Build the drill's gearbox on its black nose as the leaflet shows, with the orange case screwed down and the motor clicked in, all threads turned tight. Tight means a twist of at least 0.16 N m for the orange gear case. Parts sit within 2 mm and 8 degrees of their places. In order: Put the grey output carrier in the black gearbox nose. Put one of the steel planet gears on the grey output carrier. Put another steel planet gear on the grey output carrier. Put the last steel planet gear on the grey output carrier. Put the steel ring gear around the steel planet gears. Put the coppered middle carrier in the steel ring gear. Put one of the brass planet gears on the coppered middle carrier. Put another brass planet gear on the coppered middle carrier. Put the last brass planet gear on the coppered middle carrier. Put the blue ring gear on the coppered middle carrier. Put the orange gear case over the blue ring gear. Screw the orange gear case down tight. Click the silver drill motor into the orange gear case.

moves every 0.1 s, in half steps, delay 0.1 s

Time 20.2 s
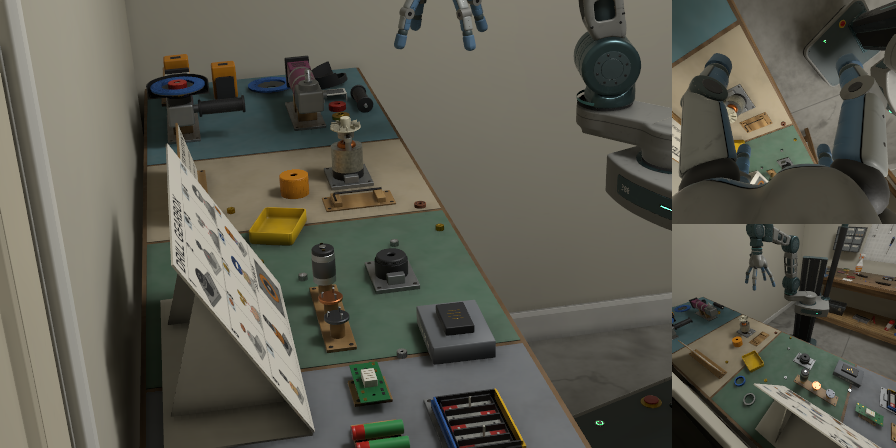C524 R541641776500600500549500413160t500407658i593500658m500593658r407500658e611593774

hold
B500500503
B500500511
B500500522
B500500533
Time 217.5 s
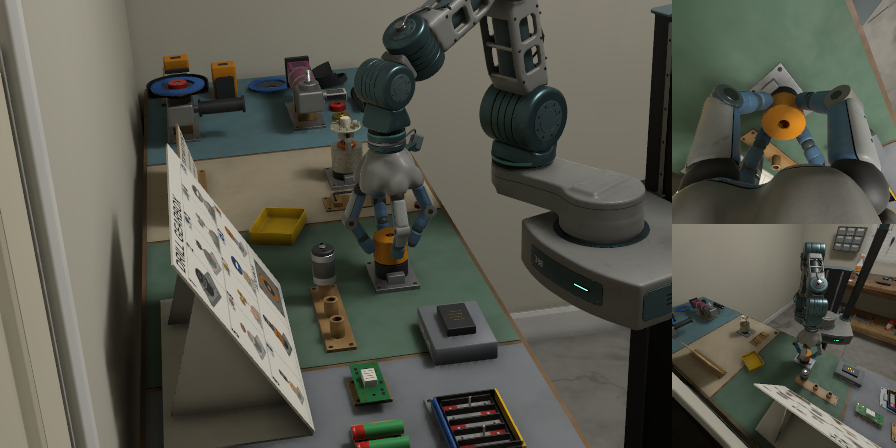C524 R510692655500600500515500401049t500467657i533500657m500534657r465500657e559595697

R497500501500608500500
R497500501500608500500
R497500501500610500500
R497500501500610500500
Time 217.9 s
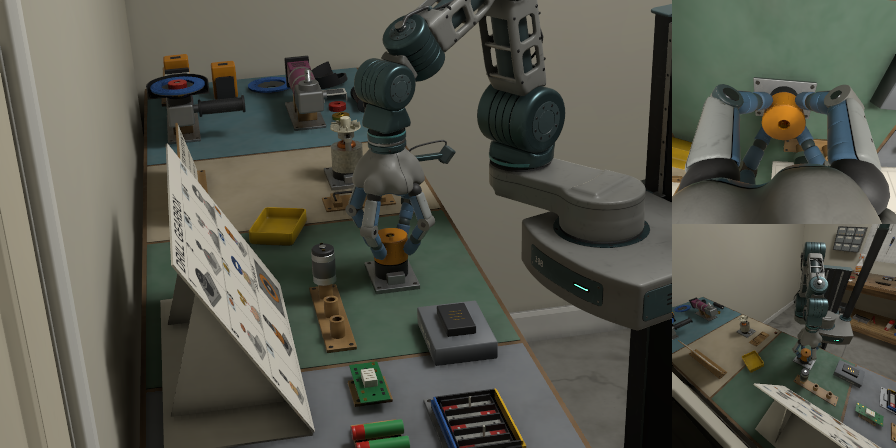C524 R510692655500600500440500420049t500467657i533500657m500534657r465500657e559594697

R499500502500610500500
R499500504500610500500
R499500504498610499500
R499500504498610499500
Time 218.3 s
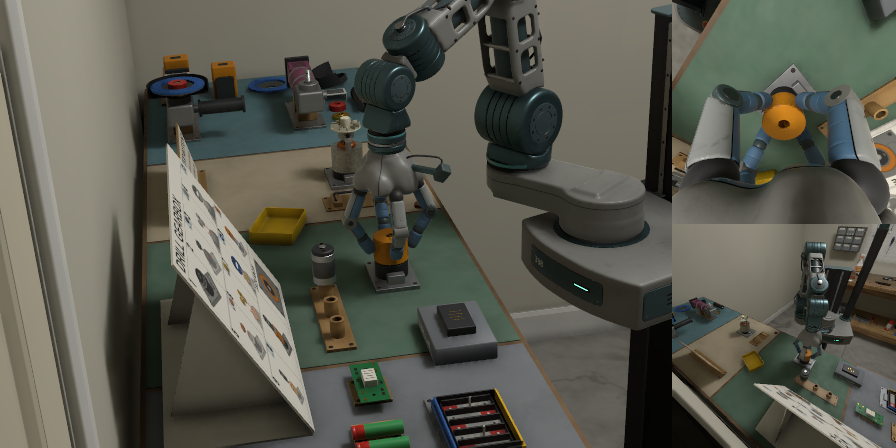C524 R510692655500600500401500488049t500467657i533500657m500534657r465500657e559594696

R499500504501608498500
R499500504501608498500e499504504
R501500504500610500500
R501500504500610500500t500510497i484499494m501484495r517499494
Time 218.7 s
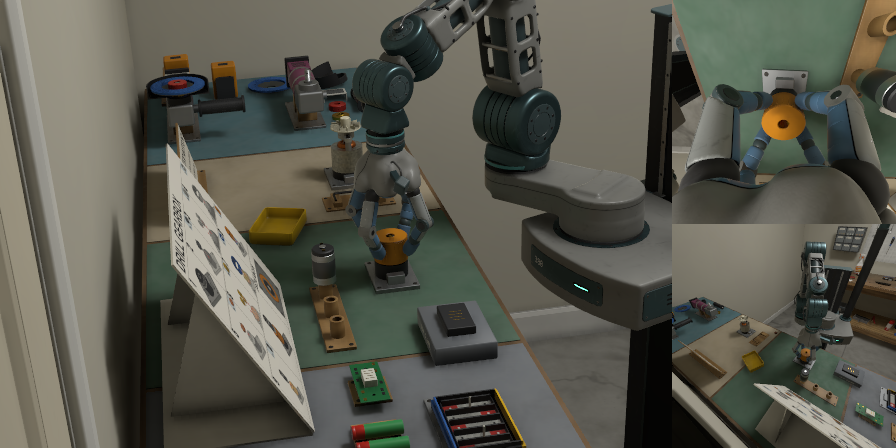C524 R510693655500600500423500563049t500466657i533500657m500534657r465500657e559594696

R501500503501610498500i484499494m501484495r517499495
R501500503500610500500i484499494m501484495r517499494
R501500503500610500500i484498494m501484495r517498494
R501500503500606500500i484498494m501484495r517498494
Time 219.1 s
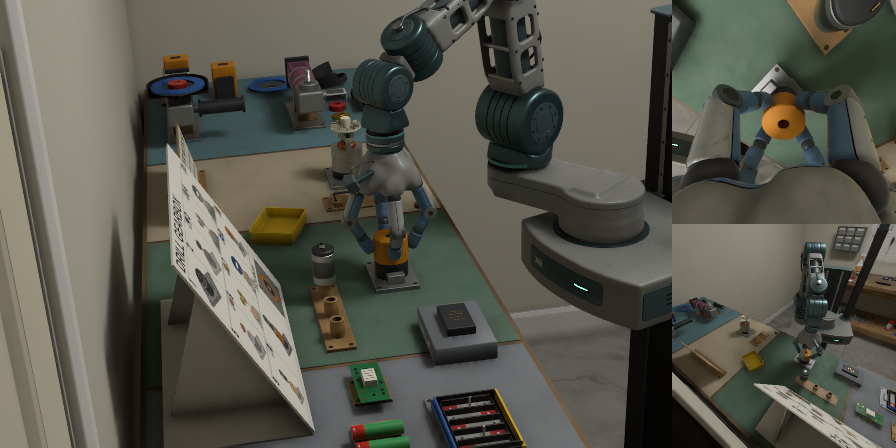C524 R510693655500600500493500600049t500466657i533500657m500534657r465500657e559594697

R501500503500586500500i484498494m501484495r517498494
R501500503500562500500i484498494m502484495r517498494
R502500501500534500500i484498494m502484495r517498494
Ri484498493m502484494r517498493
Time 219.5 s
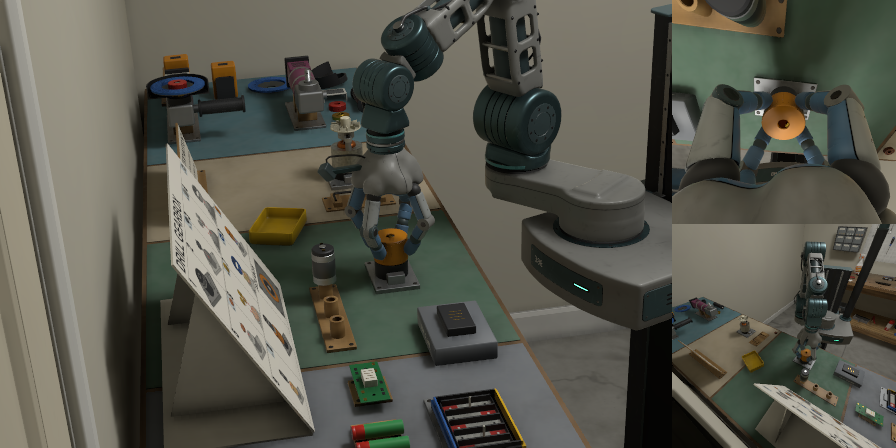C524 R510693655500600500550500587049t500466657i533500657m500534657r465500657e559594696

Ri484498494m502484494r517498494
Ri484498494m502484494r517498494
Rt500508498i488498496m501488496r513498496
Rt500503499i496499499m500496499r504499499
Rt500499500i501500500m500501500r499500500
Rt500497500i503500500m500503500r497500500
Rt500495500i504500500m500505500r495500500
Rm500504500
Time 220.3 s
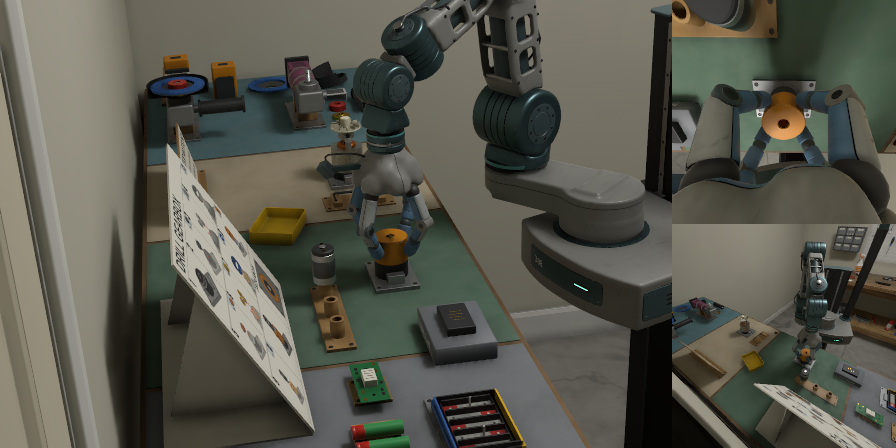C524 R510692655500600500558500582053t500464657i535500657m500536657r463500658e559594696

R500500500500500500500i503500500r498500500
Ri503500500r499500500
R500500500500496500500m500501500
R500500500500478500500t500499500
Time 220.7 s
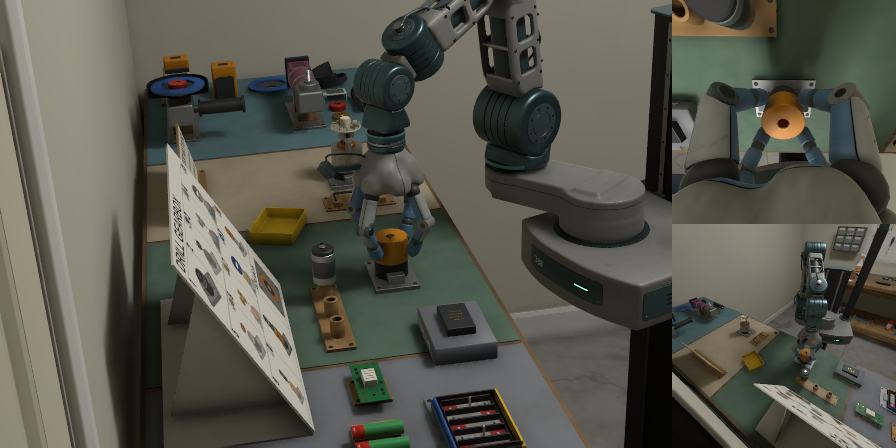C524 R510693656500600500558500582060t500460657i539500657m500540657r460500658e559594696

R500500500500454500500
R500500500500426500500
R500500500500404500500
R500500500500392500500
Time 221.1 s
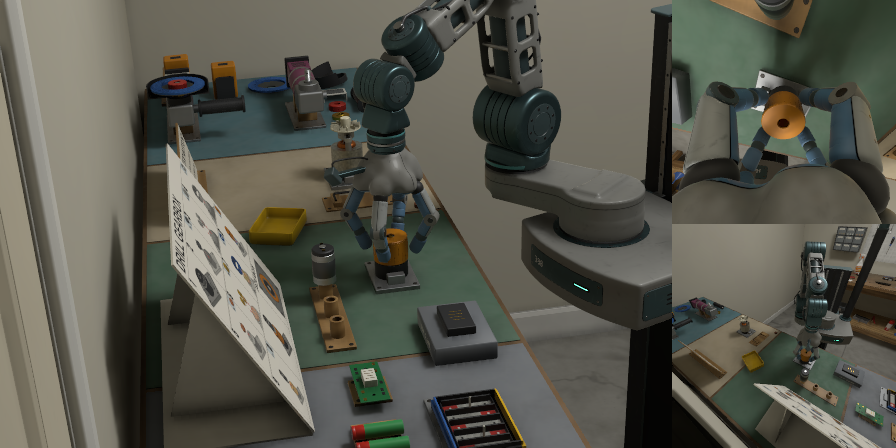C524 R510693656500600500520500598062t500459657i540500657m500540658r460500658e559594696

R500500500500390500500
R500500500500392500500
R500500500500392500500
R500500500500390500500
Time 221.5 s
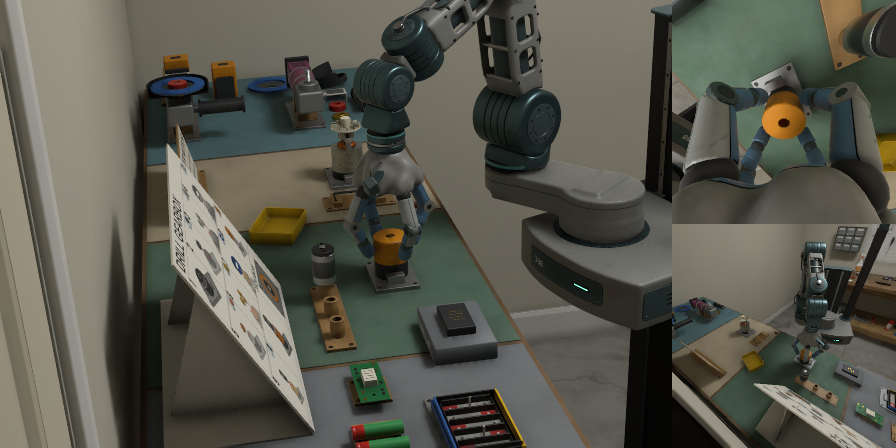C524 R510693656500600500443500582062t500459657i540500657m500540658r460500658e559594696

R500500500500390500500
R500498500500392500500
R500498500500392500500
R498500499500392500500
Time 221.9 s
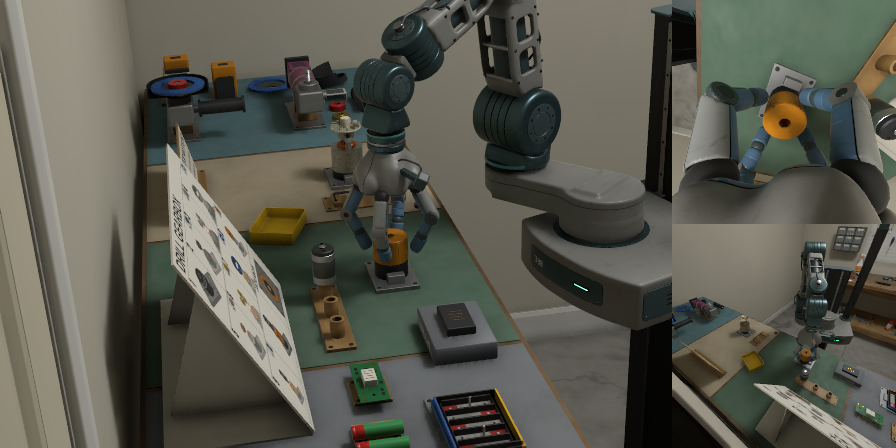C524 R510692656500600500401500516062t500459657i540500657m500540658r460500658e559594696

R498500499500392500500
R500500500500392500500
R502500501500390500500
R500500500500390500500
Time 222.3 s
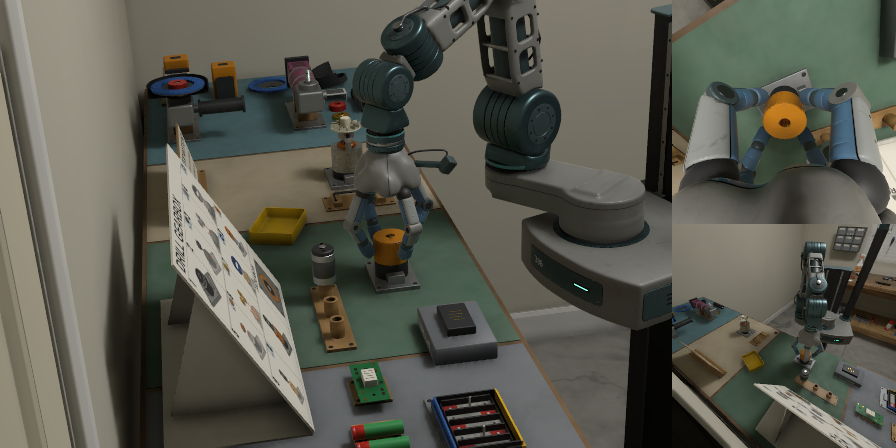C524 R510692656500600500420500440062t500459657i540500657m500540658r460500658e559594696

R500500500500392500500
R500500500500392500500
R500500500499392502500
R500500500499390502500
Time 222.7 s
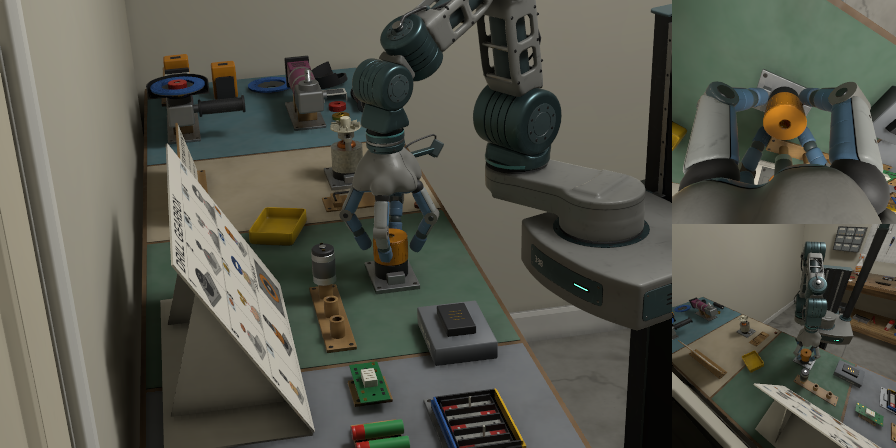C524 R510693656501600500478500402062t500459657i540500657m500540658r460500658e559594696

R500500500502390501500
R500500500502392501500e501506504
R501500498500396500500
R502500501500414500500
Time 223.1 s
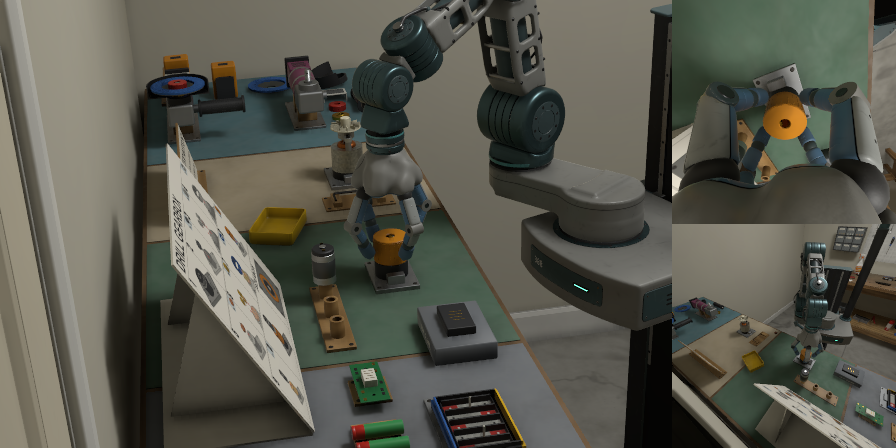C524 R510693656500600500563500422062t500459657i540500657m500540658r460500658e559595697

R498500499500438500500
R498500499500466500500
hold
hold
